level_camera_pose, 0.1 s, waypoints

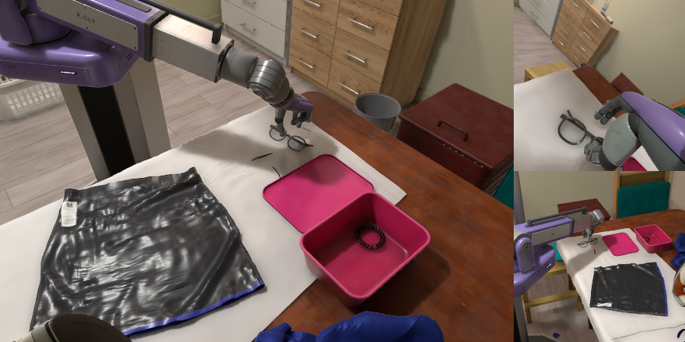R 90 647 843, 0 100 0, 70 0 71, 44, tips 15 18 122, 24 77 123, 7 77 123, -9 31 78, -18 32 70. Camera 695, 0 69 72, 100 0 0
R522662461500600500570500571044t500500500i500500500m500500500r500500500l500500500

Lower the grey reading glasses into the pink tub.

R522666461500600500573500569044r500499499
